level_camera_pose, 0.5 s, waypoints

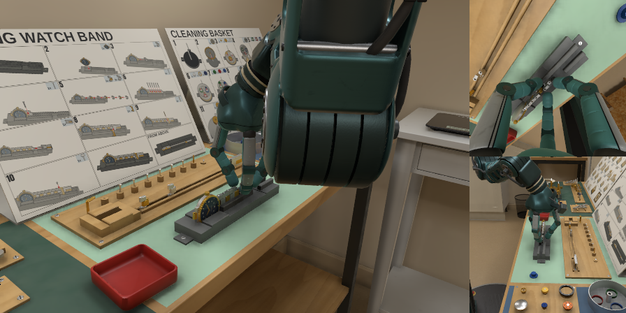R 24 251 566, 0 100 0, 90 0 -43, 21, tips 0 -19 153, 16 10 153, -16 9 153. Base. Camera 295, 1 35 94, 100 -3 0
R506563391500600500590500457021t500500500i500500500m500500500 B500500500

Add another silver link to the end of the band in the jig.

R505564391500600500598500480021
